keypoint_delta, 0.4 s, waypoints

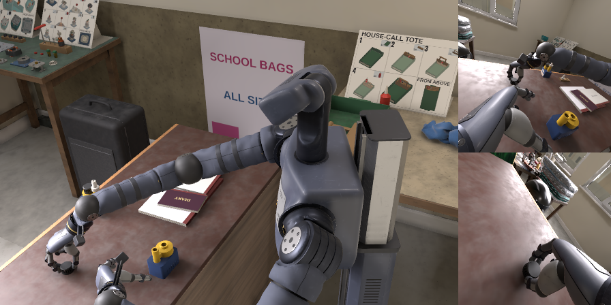R -543 1058 1032, 0 100 0, -99 0 -13, 28, tips 15 25 124, 24 67 125, 6 69 125, -10 40 62, -21 39 56. L -318 964 914, 40 57 71, 87 0 -49, 96, tips 15 12 123, 23 -106 124, 6 -106 125, -10 -40 66, -21 -39 59. Base. Camera 1078, -3 55 83, 100 5 0

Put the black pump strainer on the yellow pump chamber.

R500470500485500498515500502t502518495i499491497m500491497r500500497l500500498 L500499500499503501498503500t500500500i500500500m500500500r500500500l501500501 B500500500
